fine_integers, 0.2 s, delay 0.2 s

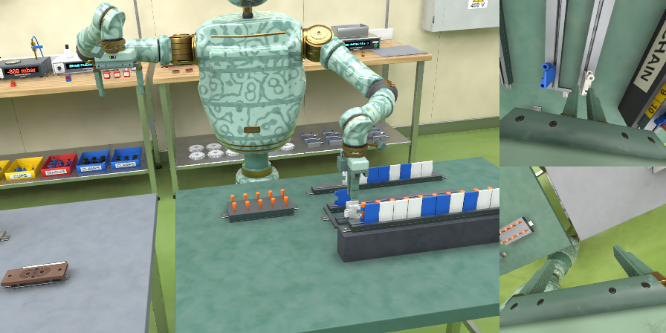R 383 -370 1239, 0 0 -100, 0 -100 0, 110. L 517 307 948, 0 -1 -100, 98 18 0, 16. Camera 1748 113 1590, -91 -7 -41, -6 100 -6
38289,-36981,123926,-31412,18,41,11000,51735,30652,94850,20123,24051,-92,1570

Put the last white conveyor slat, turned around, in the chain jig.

38247,-36953,123956,-31407,47,40,11000,52111,30638,94944,19885,24175,-22,1570
